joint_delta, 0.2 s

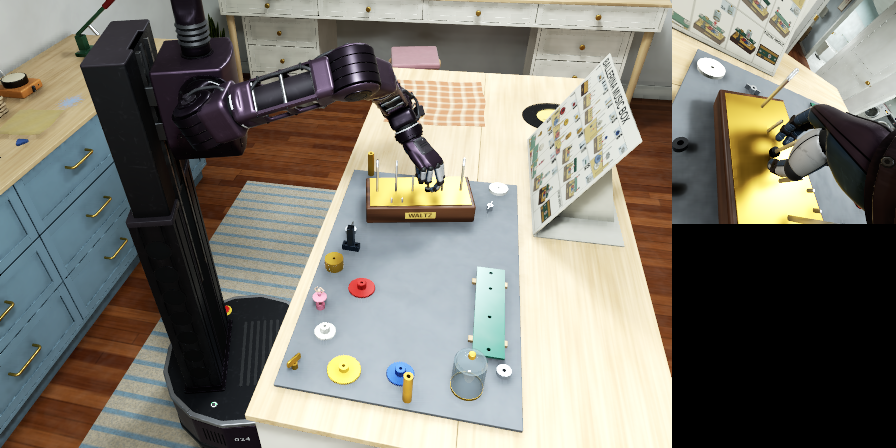R joints 113 12 -136 96 79 -72 135, 550 -104 957, 0 0 -100, 63 -77 0, 25, tips 13 21 104, 20 58 106, 6 58 105, -8 35 53, -18 33 49. Torso joints 685. Base. Camera 302 -1131 1704, 2 77 -64, 100 -6 -5

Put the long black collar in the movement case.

R504501501502502498498501t500499500i500500500m500500500r500500502l501500501 B500500500
